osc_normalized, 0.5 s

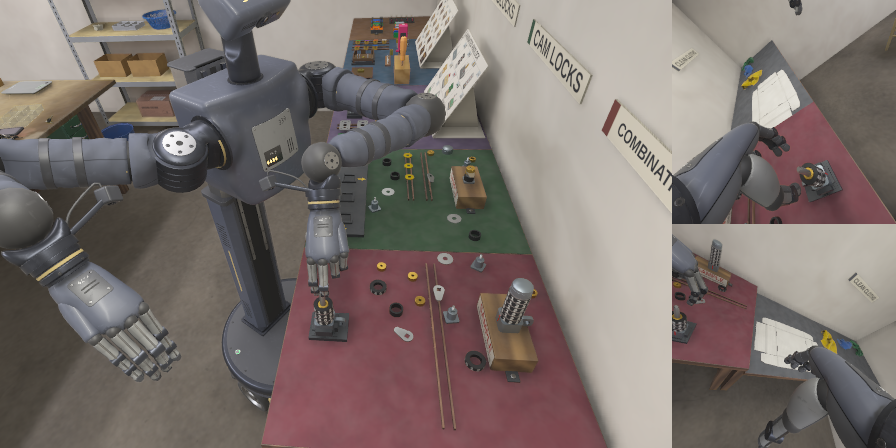R 330 -500 273, 0 0 -100, 100 9 0, 96, tips 15 -12 123, 21 106 124, 4 106 125, -13 107 122, -28 104 102. L 404 -198 169, 0 0 -100, -62 79 0, 48, tips 15 -15 124, 24 -78 126, 6 -79 125, -10 -40 65, -22 -40 58. Camera 759 -568 753, -48 58 -66, 79 60 -5

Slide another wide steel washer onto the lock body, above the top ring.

[0.000, 0.000, 0.000, 0.000, 0.000, 0.000, -1.00, 0.000, 0.000, 0.000, 0.000, 0.000, 0.000, 0.000, 0.000, 0.000, 0.000, 0.000, 0.000, 0.000, 0.000, 0.000, 0.000, 0.000, 0.000, 0.000, 0.000, 0.000, -0.41, -0.004, 0.167, -0.007, -0.045, -0.166, -0.012, -0.002, 0.217, -0.281, 0.000, 0.000, 0.000, 0.005, 0.009, 0.014]
